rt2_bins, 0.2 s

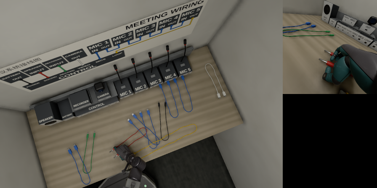R 474 -193 0, -7 33 -94, 97 25 1, 9, tips 18 28 104, 18 67 105, 6 36 87, -9 32 78, -19 32 70. Base. Camera 546 -397 1404, 17 -7 -98, -42 -91 0

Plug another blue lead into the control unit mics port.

0 128 128 125 128 128 128 229 128 128 128 128 128 128 128 128 128 128 128 128 128 128 128 128 128 128
